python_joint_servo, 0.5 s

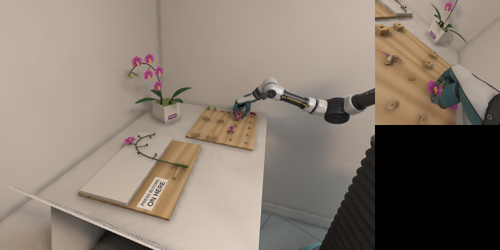R joints 25 37 84 29 -62 8, 573 -494 845, 13 -3 -99, 97 -19 13, 13, tips 15 27 124, 15 66 125, 7 43 74, -10 40 66, -22 39 59. Torso joints 306. Base. Camera 696 599 1333, 13 -88 -46, -99 -16 2
arm.servo_j([0.441, 0.643, 1.462, 0.507, -1.086, 0.138])
arm.gripper.move(0.013)
arm.move_thumb(0.015, 0.027, 0.124)
arm.move_index(0.015, 0.066, 0.125)
arm.move_middle(0.007, 0.043, 0.074)
arm.move_ring(-0.010, 0.040, 0.066)
arm.move_little(-0.022, 0.039, 0.059)
torso.move(0.306)
base.move(0.000, 0.000, 0.000)

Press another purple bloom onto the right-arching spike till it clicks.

arm.servo_j([0.440, 0.641, 1.459, 0.505, -1.083, 0.137])
arm.move_thumb(0.015, 0.028, 0.124)
arm.move_middle(0.006, 0.043, 0.074)
arm.move_ring(-0.010, 0.040, 0.065)
arm.move_little(-0.021, 0.039, 0.059)
